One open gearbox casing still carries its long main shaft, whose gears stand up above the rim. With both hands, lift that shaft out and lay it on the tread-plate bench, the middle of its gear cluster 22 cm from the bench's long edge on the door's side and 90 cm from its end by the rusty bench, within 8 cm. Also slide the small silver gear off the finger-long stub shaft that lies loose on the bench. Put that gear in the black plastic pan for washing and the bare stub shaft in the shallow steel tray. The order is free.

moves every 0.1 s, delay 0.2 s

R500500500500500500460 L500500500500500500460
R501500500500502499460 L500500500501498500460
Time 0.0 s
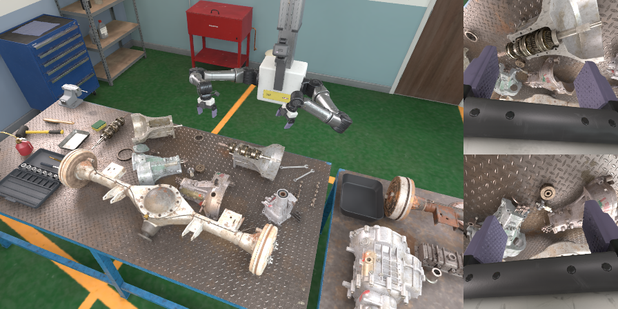C545 R464784629504599485587489453094e441763711 L579778606470595510541522411094e665774599

R502501500500505498460 L500501499501494500460
R503502500499510497500 L499503499502487501500
R506503499499517495500 L499506499504480501460
R509504499499524492463 L499508498507472501500
R511506499499531489500 L499510496508464502500
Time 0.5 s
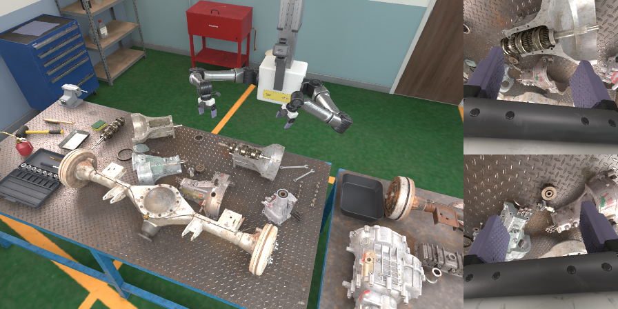C545 R466785629507598483579484440078e441763712 L579780606467594508555526421073e666774599

R511507499499535488500 L499511495509459502500
R512507499500536487500 L499512496511457503500
R512507498501536486500e499500506 L499511496512457505500
R512507498501536485500 L499511496512456505500
R511507498501536485500 L499512495512457506500
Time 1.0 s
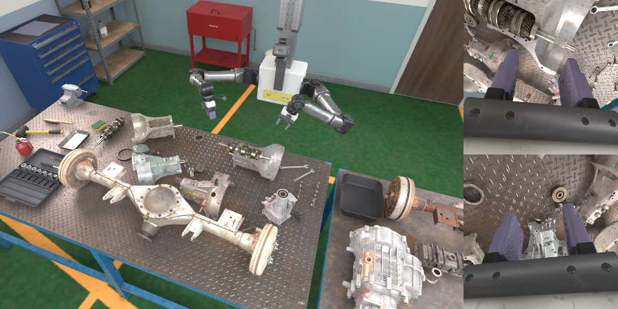C545 R472788628516596476524472407050e440765714 L578785604460592498591539484051e671777600

R511509498502535484500 L498513495513458507500e508506503
R511509498503535483500 L498513495514458508500
R510509498504535482500 L498513495514458509500
R510509497505534482500 L498513495514458511500
R510509497505534481500 L499513495515459512500
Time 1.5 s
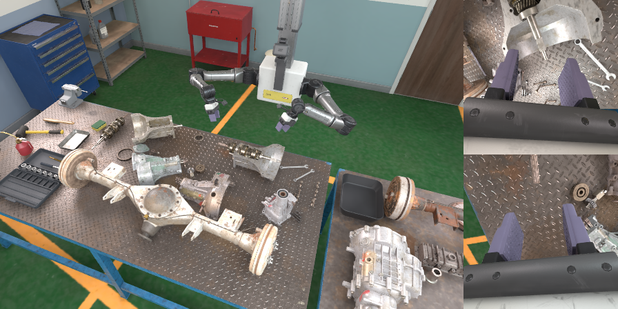C545 R478793627525591466455480413050e440768718 L577792601454588486567544560051e675781602

R510510498506534481500 L499513495516460513500
R509511498507533480500 L498513494516460513500
R509511497507532479500e500502505 L498514494517460514500
R508511497507532479500 L498514494517461516500
R508511497508532479500 L498514494517462517500
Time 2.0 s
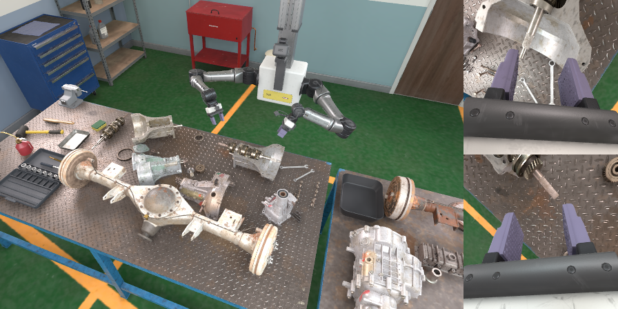C545 R483798625533585458412513455050e439770720 L577799598449582474496528596051e676790604

R508512498509531478500 L498514494518463517500
R508512497510530477500 L498515494518463518500
R507512497510529476500 L497515494518463520500
R507513497510529476500 L497515494519465521500
R507514497511528476500 L498515494519466521500
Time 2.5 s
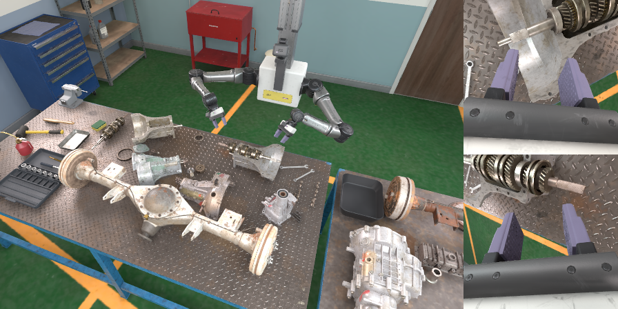C545 R487804624541577451416553512050e439773723 L575807595445575463432486572051e677803608

R507514496512527475500 L498515494519466522500e498528513
R506514496512527474500 L497515493519466523500
R506514497513526474500 L497516493520468524500
R506514497513525474500e500503501 L497517493520469525500
R505515496514524474500 L498516493520470525500
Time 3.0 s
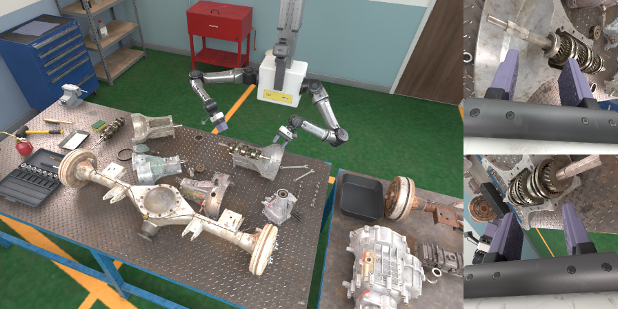C545 R491812622548568444466573559050e439777724 L574815591441566453422438510051e675820615

R504515496514523474500 L498516493520471526500
R504514496512520477500 L498514494518474524500
R504511497510517480500 L498512495514478519500
R503508498508513485500 L499509496510484514500
R501505499505508491500 L499505497506490509500
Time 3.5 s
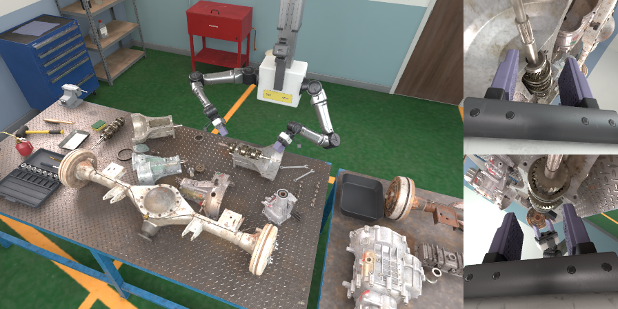C545 R493819620553558439523559577050e439780723 L573823588440558444464419454051e669838628

R501502499502504496500 L500502499503495505500e498504504
L500501500
hold
R500500500
hold
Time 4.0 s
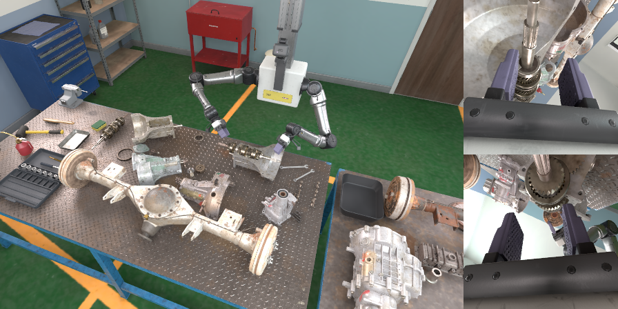C545 R493821619553557437534553577050e439780723 L573825587441556442476419447051e668841631

R499502500 L499501499
R499505499 L499503498
R498510497500499499500 L497507497
R497515496 L495512496501499500500
R497519495500499500500 L494516494
R496522494 L494517492
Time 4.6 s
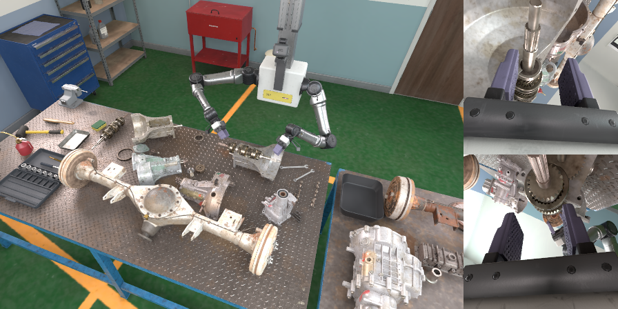C545 R493824618554556438534553578050e440782722 L572828586441556442476419446051e667842632

R496521493 L494516490
R496519492500499500500 L494513489
R496515492 L495511489
R497512493500500500460 L496509489500500500460
R498509495500500500460 L497506492500500500460
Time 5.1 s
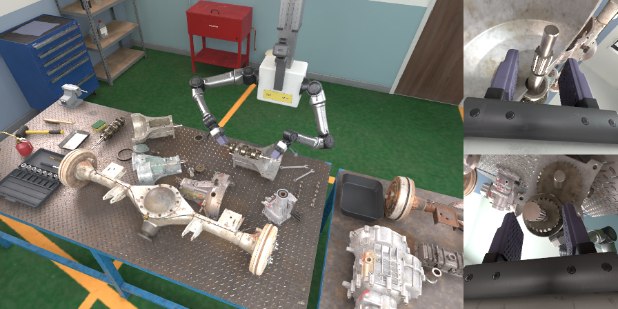C545 R491835615555556438533553578050e441788718 L568835581441556442477419446051e665844634

R498506497500500500460 L498504495500500500460
R499503499 L499502498500500500460
R500501499500500500460 L499500499500500500465
R500500500500500500466
R500500500 L500500500
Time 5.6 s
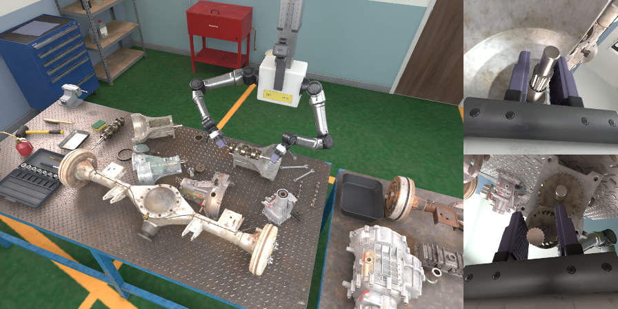C545 R490838613555556438533553578025e441789717 L567837578441556442477419446022e664844633

hold
hold
R500500499 L500499499
R500498499 L499497499
R500493498e499493498 L499492498e499496494
R500486497 L499485498e498493491
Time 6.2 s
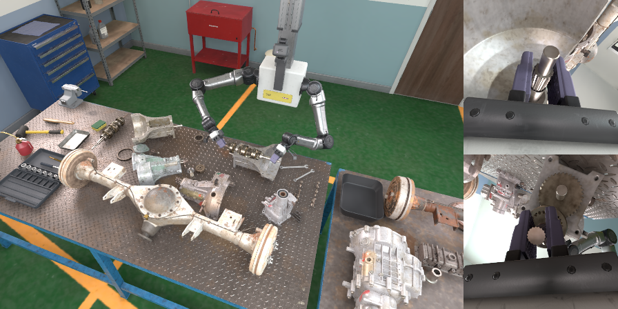C545 R490837613555556438533553578015e441789717 L567837578441556442476419446021e664844633

R498474497500500501500 L498473497e495491488
R496462496 L496462498e492488485
R492458496 L492458498e489487484
R489456498 L491456500e487489486
R489465499 L491464501e488491489
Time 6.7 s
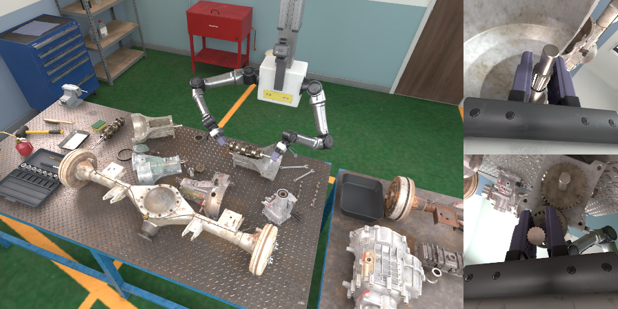C545 R490830614555557439534551579015e440784718 L567830578443558442475420445021e661840627

R491476499 L493476501e493494493
L496488499e498498497
R497491497 Le500500499
hold
R497493497
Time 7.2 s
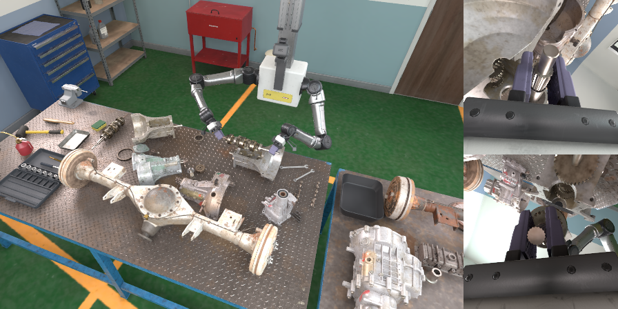C545 R487820615555557439534552578015e440781720 L564820579442557442476420445021e657838624

hold
B500494505
B500485514
B500473525
B499462535
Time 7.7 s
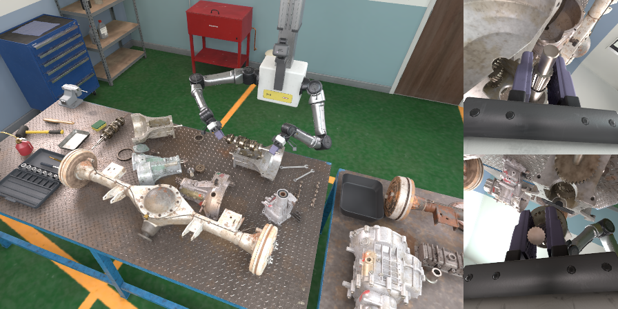C545 R487820614556556439533552579015e437781718 L565820579443557441476420445021e656838626

B498452544
B496445550
B494440555
B491436559
B488434562
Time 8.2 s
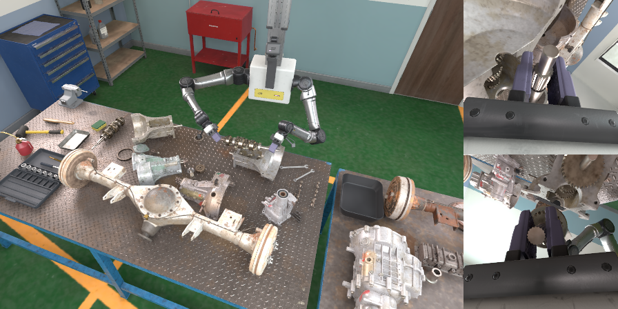C545 R482820608564556448521552583015e415781702 L564820585452557433485420442021e646838647

B485434562
B482438559
B480443555
B481450549
B483458542
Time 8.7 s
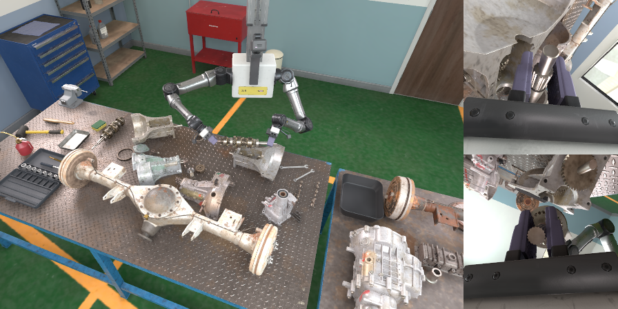C545 R477820603574557464502552585015e392781682 L562820600468557424498420440021e629838679

B485468534
B488478525
B493487515
hold
hold
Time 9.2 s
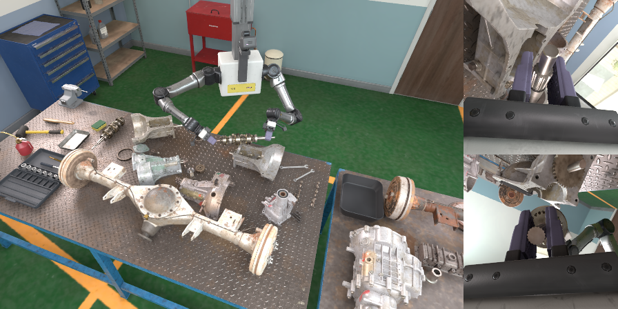C545 R476820604578557474490552585015e383781672 L561820612478557421506420441021e619838697

L501492496499500501500
hold
hold
hold
hold
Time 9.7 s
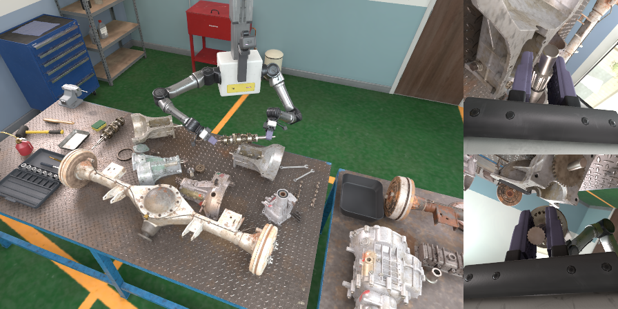C545 R477820604578556474490552585015e384781672 L562820612479557421506420441021e619838697

hold
hold
hold
R494494499500500500500 L496493500500500500500
R488493500 L490493501
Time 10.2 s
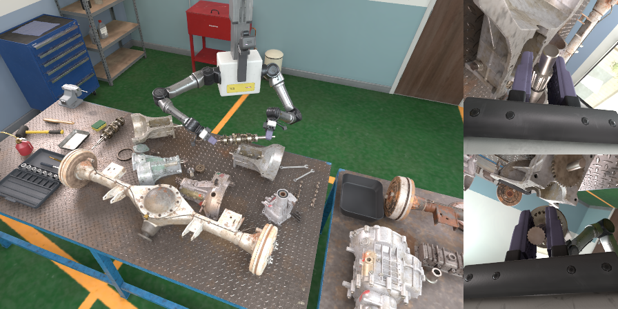C545 R477820604578556474490552585015e384781672 L562820612479557421506420441021e619838697

R477492503501500501500 L479494504501500501500
R467492507502500501500 L469494507502500501500
R455493511503500501500 L457493511503501501500
R447494513504501501500 L449494513504501501500e466504483
R443495514504501502500 L445496515504501502500e462504484
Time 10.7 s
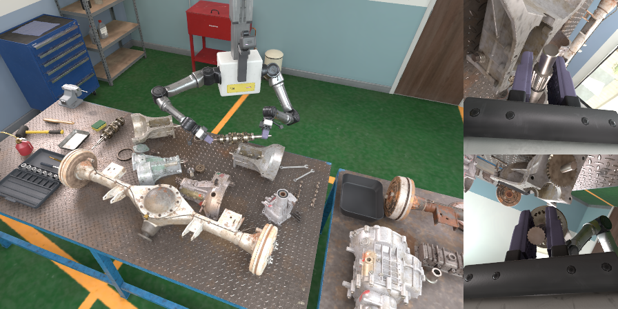C545 R467820607579557476490550586015e377780682 L552819615479560423506422438021e610840692

R443498514504501502500 L445499514504501502500e460505488
R445503514504501502500 L447503514504502502500e460506492
R447509513504501502500 L449508514504502502500e463507497
R451516512504501502500 L453515513504502502500e468509502
R456523511504501502500 L458521512503501502500e473511508
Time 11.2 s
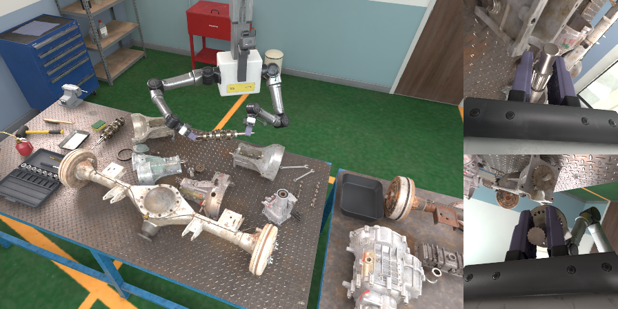C545 R438822617578559481490542590015e370776699 L523822624479566428506427432021e588842686

R462530509503501502500 L465528510502501501500e480513513
R469533507502501502500 L471531508502501501500e486514516
R476536505502501503500 L478535506502501502500e493514517
R481536502 L483534504e497512517
R486533500501501502500 L488531503e500511516
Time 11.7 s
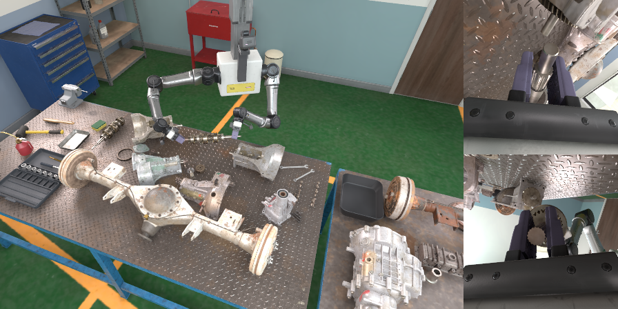C545 R419839623578560484491537592015e369777702 L504839630478570432506432427021e577849692

R489527499 L491526502500501501500e501509513
R492520499 L494519501e503507510
R494515498 L496513500e504504508
R495508497 L497506499e504503506
R496503496500501503500 L498501499e503502504
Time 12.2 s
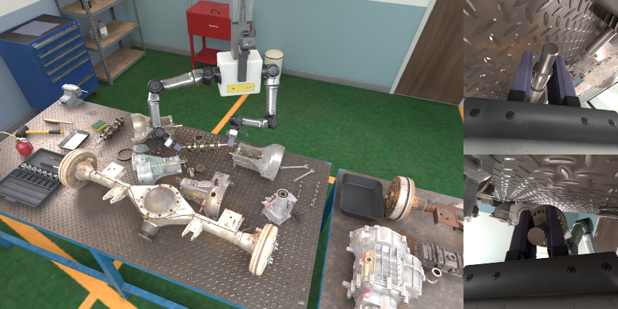C545 R415856625578561485491535593015e371781697 L500856632478571433507433426021e577853698

R496498496 L498497498e503502502
R496497496 L498495498e502501501
Le502500501
L498495499
hold
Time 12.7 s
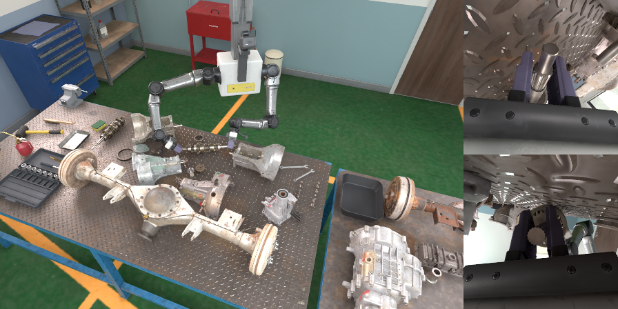C545 R415859625578561485490535593015e371782696 L500859632478571433507433426021e577853699

hold
R498502497500501502517 L498500497500501501511
hold
L498500498500501501500
R498502499
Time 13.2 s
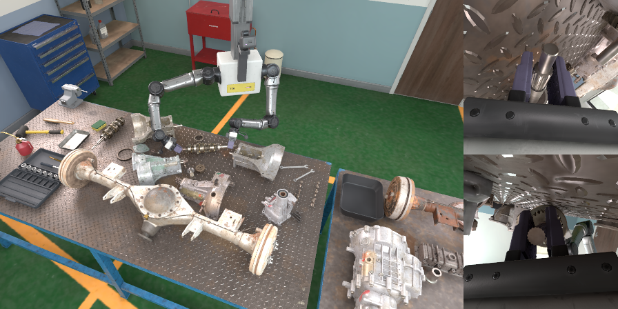C545 R415859624578561485490535593015e371782696 L500859631478571433507432427021e577853700

R498502500
hold
hold
hold
R500498501 L500500501
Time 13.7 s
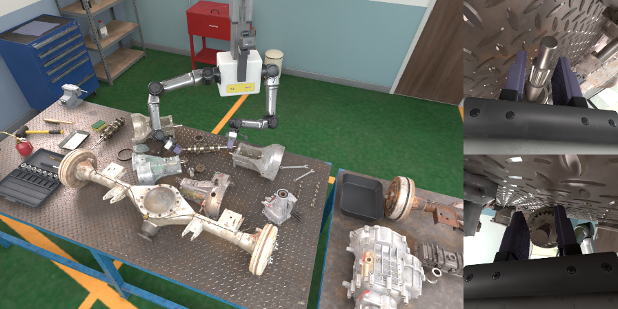C545 R414859624577562484491535593032e371782696 L499859631476570433507432427032e577853700

R499494502 L499497504
R499486504499499501500 L499489508500501500500
R500476506498498502500 L499480511500503499500e502497494
R500466505495494505500 L498468510499507497500e503492486
R501456501492490509500 L498457506497513495500e504485477
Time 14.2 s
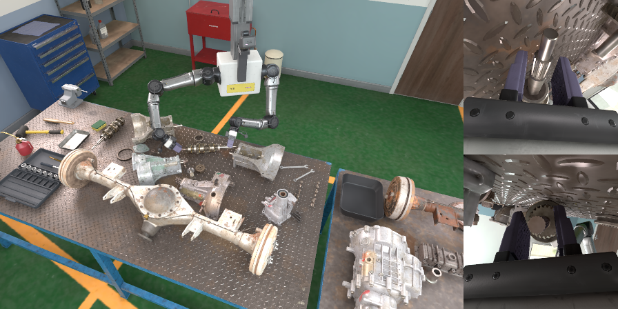C545 R414854625576563485489536592032e370779700 L499855634475570433505432427032e577853699

R503453495489486513512 L497450499496519493530e506478469
R506459488487482517500 L497449491495523492500e509471463
R510471481487478519500 L497452484493526491500e512466461
R513485475487475520500 L497459479491528491500e515464464
R516496470487473520500 L497464475490529491500
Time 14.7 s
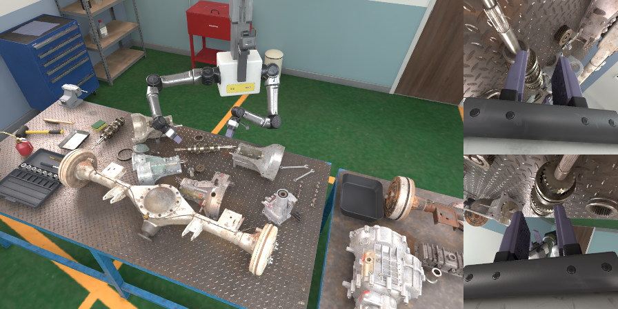C545 R416833622561578490454546576034e369775702 L497830632462569438471428437041e581841683

R517503468488473520500 L497467474489529492500
R517506467490472520500 L496470472488529492500
R517509466492471519500 L496473471487528493500
R518510465494470519500e528507454 L496475471486528494500
R519513465496469518500e533503452 L497477471484528495500
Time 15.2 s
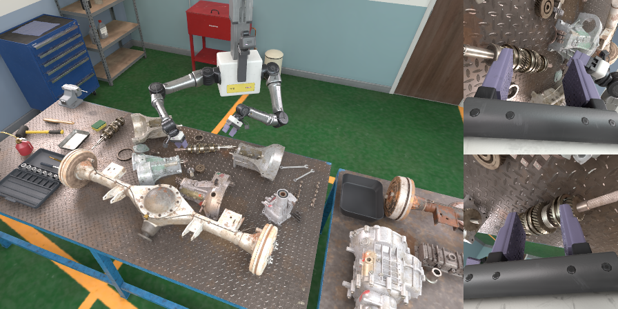C545 R425834605533595497410532531044e378780681 L495813618442565450436426478062e589822668

R518513466497471517500e534504457 L497479472484526496500
R516512469498474516500e534505462 L497482474486523496500
R512509476499479513500 L497486481489518497500
R508506484499486509500 L498491488492512498500
R503504493499493504500 L499495494496507499500
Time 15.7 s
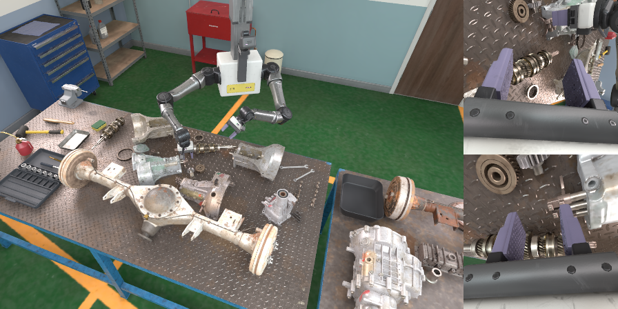C545 R434840588504600502402504482044e395782659 L493803604428559463431432526062e590808662

hold
R500501500
R500500500500500500500
hold
R501501498
